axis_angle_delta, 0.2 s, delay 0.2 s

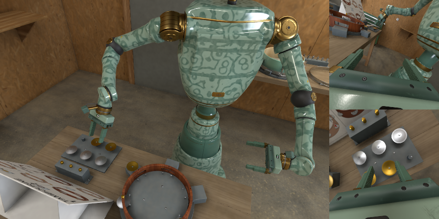R 314 -563 897, 40 -28 -87, -59 -80 -1, 58. L 383 120 886, -28 -96 -7, -95 26 15, 110. Base. Camera 953 -275 1590, -77 2 -63, -1 100 4

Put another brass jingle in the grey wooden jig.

right position: -0.6 -0.9 -0.4; rotation: -0.01 0.00 1.00 0.7
left position: 0.0 0.0 0.0
base: 0.0 0.0 0.0
